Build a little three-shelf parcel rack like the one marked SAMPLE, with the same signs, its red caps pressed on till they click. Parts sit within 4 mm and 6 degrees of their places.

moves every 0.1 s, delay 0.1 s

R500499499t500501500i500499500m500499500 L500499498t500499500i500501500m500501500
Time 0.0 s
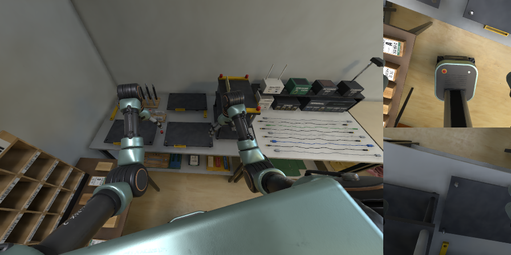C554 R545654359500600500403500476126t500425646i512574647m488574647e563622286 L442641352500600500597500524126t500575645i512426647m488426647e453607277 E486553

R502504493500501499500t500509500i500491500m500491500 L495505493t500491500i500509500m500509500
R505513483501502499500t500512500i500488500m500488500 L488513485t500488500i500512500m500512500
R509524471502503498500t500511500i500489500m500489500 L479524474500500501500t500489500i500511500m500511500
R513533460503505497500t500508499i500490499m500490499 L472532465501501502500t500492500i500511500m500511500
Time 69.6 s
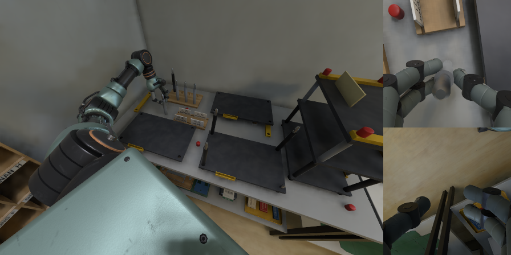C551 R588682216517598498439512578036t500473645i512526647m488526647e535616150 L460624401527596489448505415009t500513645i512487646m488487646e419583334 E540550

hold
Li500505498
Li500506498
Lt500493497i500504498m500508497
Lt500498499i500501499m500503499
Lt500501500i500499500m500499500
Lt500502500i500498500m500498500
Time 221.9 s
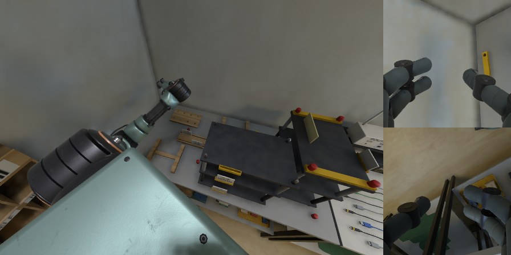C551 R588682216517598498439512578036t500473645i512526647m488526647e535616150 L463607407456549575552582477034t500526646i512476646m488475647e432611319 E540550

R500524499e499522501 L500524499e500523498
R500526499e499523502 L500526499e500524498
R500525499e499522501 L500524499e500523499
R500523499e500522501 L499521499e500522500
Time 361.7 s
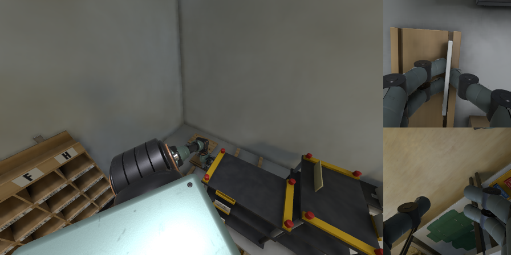C541 R574686179515598491478512597036t500473645i512526647m488526647e499620141 L529711390521598493445506416000t500509645i512493647m488493646e477617335 E565540

L499487499
L500474500
L501463503
L503455506499500499500
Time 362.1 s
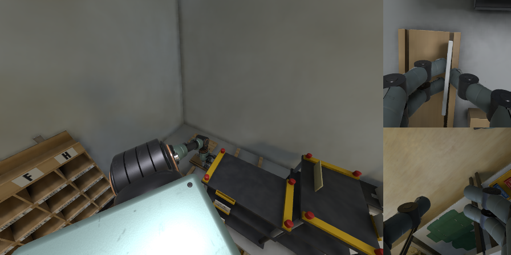C541 R574686179515598491478512597036t500473645i512526647m488526647e499620141 L529702391521598493445506416000t500509645i512493647m488493646e471615337 E565540

L507447509498500499500
L509443511498499500500
L512441509498499500500
L512439506
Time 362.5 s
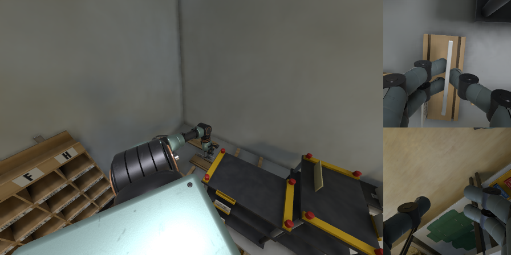C541 R574686179515598491478512597036t500473645i512526647m488526647e499620141 L533680395521597491446504416000t500509645i512493647m488493646e466606344 E565540

L512440502
L512439499499501500500
L511439496500501500500
L511441495
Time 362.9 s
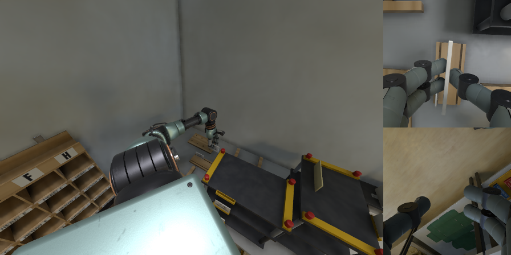C541 R574686179515598491478512597036t500473645i512526647m488526647e499620141 L538655395521597491446504416000t500509645i512493647m488493646e464596350 E565540

L510440495501500499500
L509440494501500499500
L507441492502500499500
L506447492502500499500
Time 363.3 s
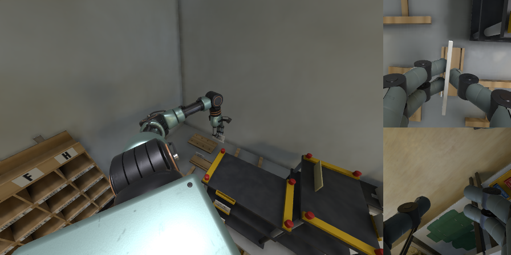C541 R574686179515598491478512597036t500473645i512526647m488526647e499620141 L541630393522597493446506416000t500509645i512493647m488493646e462586356 E565540

L504460493
L503473495501500499500
L501485497
hold
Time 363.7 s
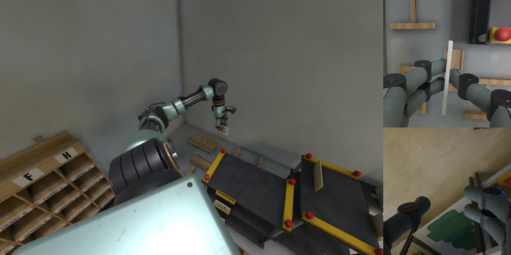C541 R574686179515598491478512597036t500473645i512526647m488526647e499620142 L543618392523597495446508416000t500509645i512493647m488493646e462581358 E565540

hold
hold
hold
L500499498
hold
L500499498
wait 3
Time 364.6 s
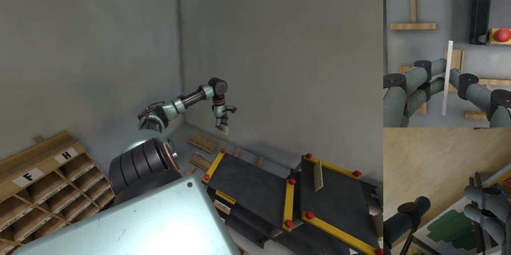C541 R574686179515598491477512597036t500473645i512526647m488526647e499620141 L543618392523597495446508416000t500509645i512493647m488493646e462581357 E565540

B499498500
B495491500
B489481500
B482470500
B476461500
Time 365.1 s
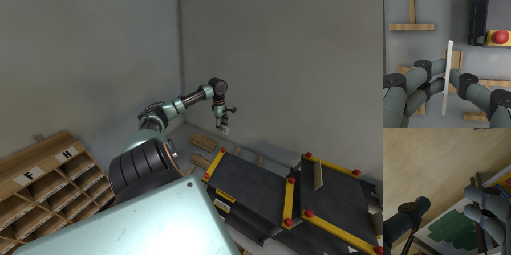C541 R574685177515598490478513597036t500473645i512526647m488526647e498619136 L543619390523597494446508416000t500509645i512493647m488493646e461580353 E565540

B471453500
B468448500
B466444500
B465442500
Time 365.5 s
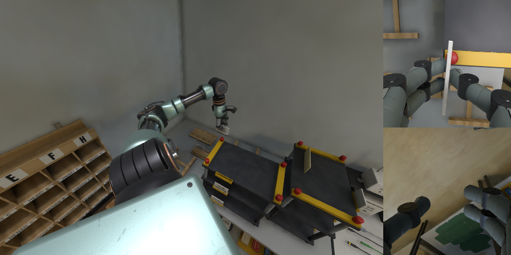C541 R574686178515599491477512597036t500473645i512526647m488526647e498620137 L543618391523597495446508416000t500509645i512493647m488493646e462581354 E565540

B465442500
B466444500
B468447500
B472454500
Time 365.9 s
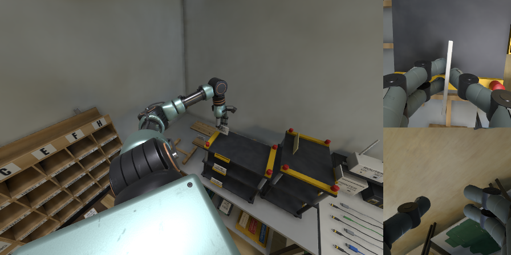C541 R574686179515598491478512597036t500473645i512526647m488526647e498620139 L543618392523597495446508416000t500509645i512493647m488493646e462581355 E565540

B475460500
B480468500
B487478500
B493488500
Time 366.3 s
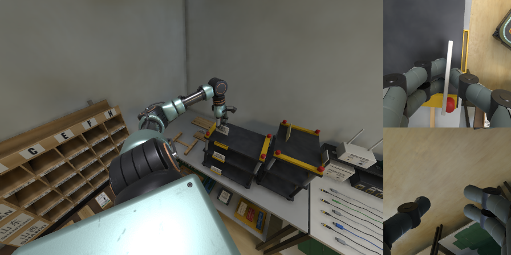C540 R574686180515599491478512597036t500473645i512526647m488526647e499620142 L543618392523597495446509416000t500509645i512493647m488493646e462581358 E565540

hold
hold
hold
hold
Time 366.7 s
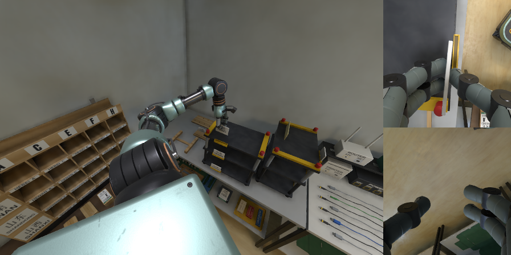C541 R574686179515599491477512597036t500473645i512526647m488526647e499620141 L543618391523597495446508416000t500509645i512493647m488493646e462581357 E565540

hold
hold
hold
hold
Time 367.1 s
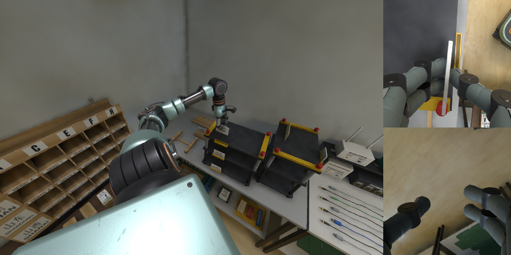C540 R574686179515599491478512597036t500473645i512526647m488526647e499620141 L543618391523597495446508416000t500509645i512493647m488493646e462581358 E565540

hold
L500507498
L501514494500499501500
L502521491499499502500
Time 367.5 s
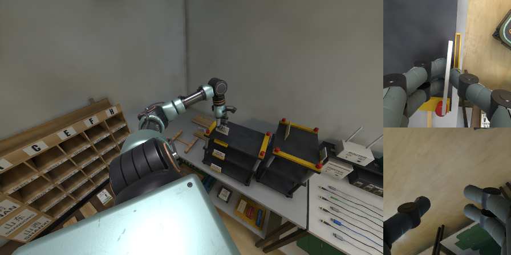C541 R574686179515598491478512597036t500473645i512526647m488526647e499620141 L543620391523597495446508416000t500509645i512493647m488493646e462582357 E565540

L503524490
L502522492499499501500
L501515494
L500507497
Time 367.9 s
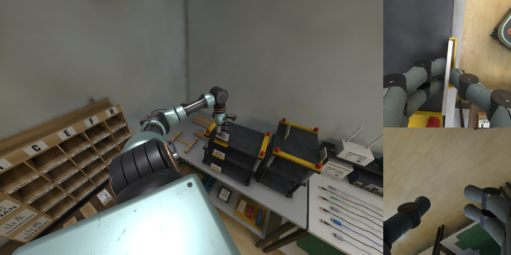C541 R574686179515599491478512597036t500473645i512526647m488526647e498620142 L544630388521598493447506415000t500509645i512493647m488493646e463588355 E565540

hold
hold
hold
hold
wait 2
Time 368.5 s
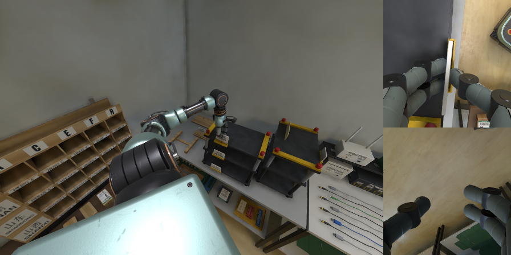C541 R574686179515598491478512597036t500473645i512526647m488526647e499620141 L544631388521598493447506415000t500509645i512493647m488493646e464589355 E565540

L499498499
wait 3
L499499497502499503500
L500499496504498506500
L500499496504497506500
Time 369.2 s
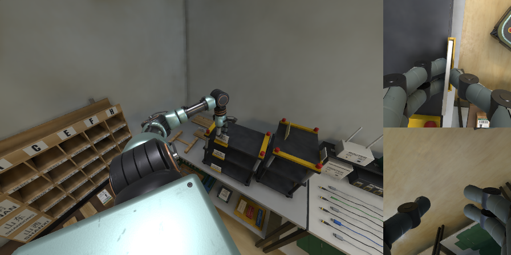C541 R574686179515598491478512597036t500473645i512526647m488526647e499620141 L544631388517598496448506415000t500509645i512493647m488493646e466591354 E565540

L500499496503497506500
L500501497
L500503498501500501500
L500503500
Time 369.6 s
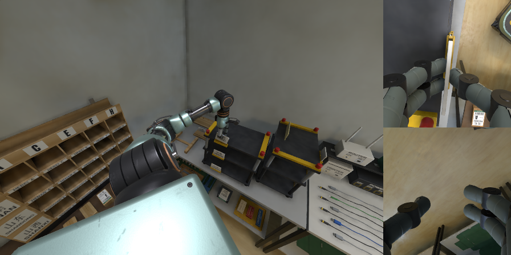C541 R574686179515599491477512597036t500473645i512526647m488526647e498620142 L544632387512599499450505414000t500509645i512493647m488493646e469595353 E565540

L500502500
L502501498
L502501497
L501502497
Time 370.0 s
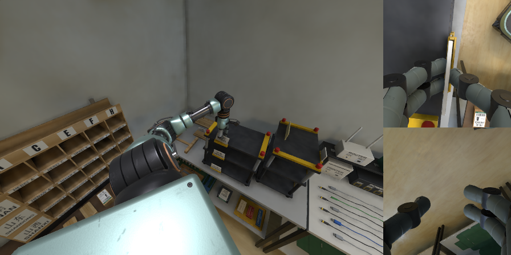C541 R574686179515598491478512597036t500473645i512526647m488526647e499620141 L545633387512599499450506414000t500509645i512493647m488493646e470596352 E565540

L500503498499500499500
L498505499498500497500
L496505500497500495500
L495505500497500494500
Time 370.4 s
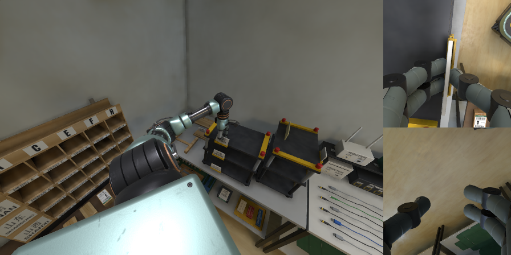C541 R574686179515599491478512597036t500473645i512526647m488526647e498620141 L545635387516599497450505414000t500509645i512493647m488493646e467595352 E565540

L496504500497500495500
L498502500498500497500
hold
hold
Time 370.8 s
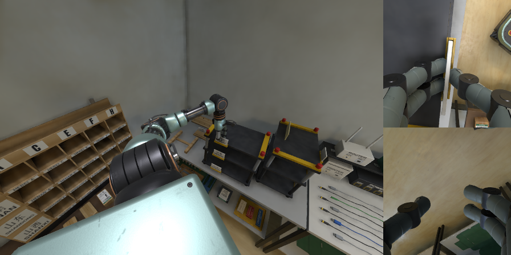C541 R574686179515598491478512597036t500473645i512526647m488526647e499620141 L544637387520598494450505413000t500509645i512493647m488493646e464592353 E565540

Lt500488494i500509496m500509496
Lt500496499i500503499m500503499
Lt500501500i500499500m500499500
Lt500502500i500498500m500498500
Lt500503500i500497500m500497500
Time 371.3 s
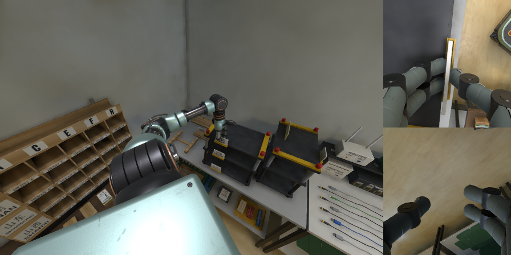C541 R574686179515598491477512597036t500473645i512526647m488526647e499620141 L544637388520598494450505414001t500510646i512492647m488491647e464592353 E565540

Lt500504500i500496500m500496500
Lt500511500i500489500m500490500
Lt500509500
Lt500506500
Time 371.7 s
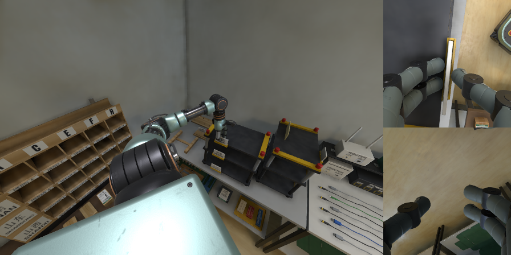C541 R574686179515598491478512597036t500473645i512526647m488526647e499620141 L544637388520598494450505414015t500517646i512485647m488485647e464592353 E565540

hold
hold
hold
L499497498
L499488498
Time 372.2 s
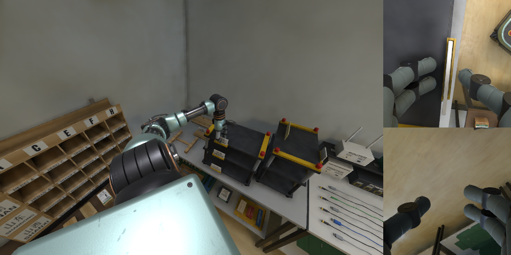C541 R574686179515598491478512597036t500473645i512526647m488526647e499620141 L544637387520598494450505414024t500521646i512480647m488480647e463592353 E565540

L501478497500500499500t500504500i500496499m500496500
L507471491501502496500t500512500i500488499m500488500
L515469483502504493500t500517500i500482500m500482500
L526471472503507489500t500514500
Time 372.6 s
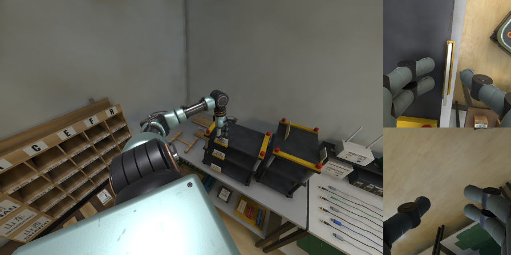C541 R574686179515598491478512597036t500473645i512526647m488526647e499620141 L546628385524597494449508414037t500528646i512474646m488474647e462586355 E565540

L534475465504509485500
L537479463504510484500
L537480463504510484500
L537481464503510484500
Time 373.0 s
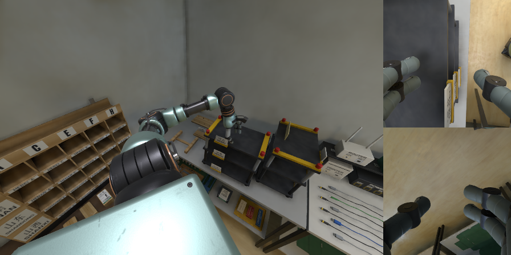C541 R574686179515598491478512597036t500473645i512526647m488526647e499620142 L561618372542591496441523422059t500539646i512462647m488462647e464589355 E565540

L533482467503509486500
L525486475503507489500
L516490482502505492500
L507495491
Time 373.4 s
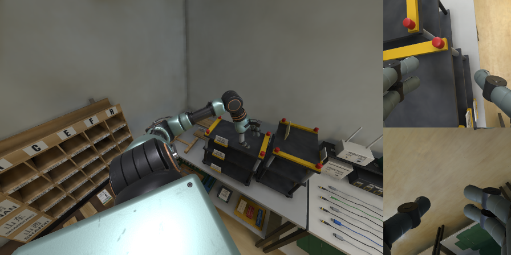C541 R574686179515598491478512597036t500473645i512526647m488526647e498620142 L574612360557582494438538431060t500539646i512462647m488462647e469596352 E565540

hold
hold
hold
L499499499
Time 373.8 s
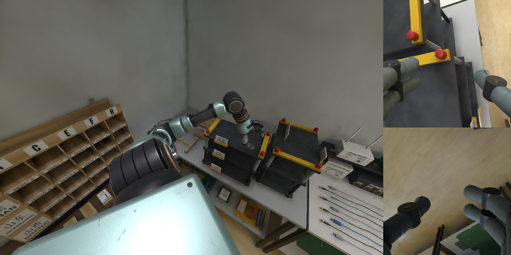C541 R574686179515598491478512597036t500473645i512526647m488526647e499620141 L575611359559581493438539432060t500539646i512462647m488462647e470597351 E565540

hold
hold
hold
hold
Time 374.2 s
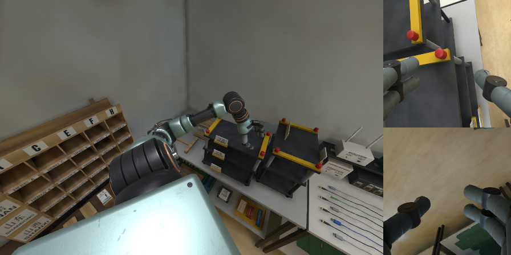C541 R574686179515599491478512597036t500473645i512526647m488526647e498620142 L575611359559581493438539432060t500539646i512462647m488462647e470597351 E565540

hold
hold
hold
hold
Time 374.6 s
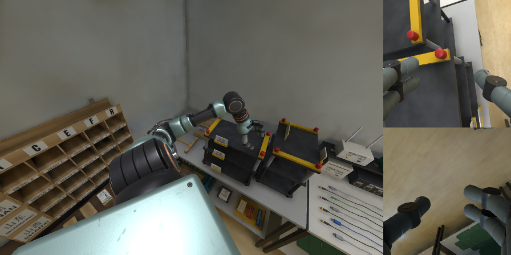C541 R574686179515598491478512597036t500473645i512526647m488526647e499620141 L575611359559581493438539432060t500539646i512462647m488462647e470597351 E565540

done
